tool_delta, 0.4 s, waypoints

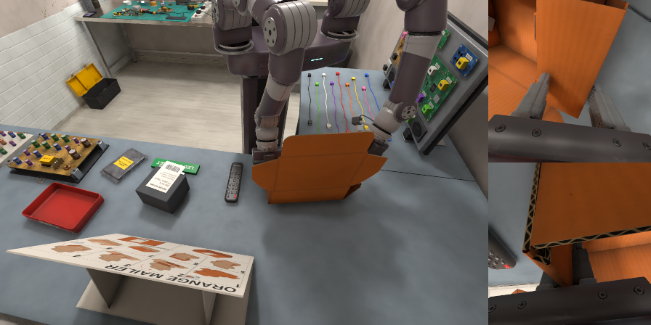R 70 628 461, 3 87 -49, 100 0 6, 12. L 329 572 476, -43 86 -26, 88 46 6, 55. Base. Camera 659, -1 75 66, 100 2 0

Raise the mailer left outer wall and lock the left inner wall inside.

R500500501500500500488 L516476524460526505499 B500500500
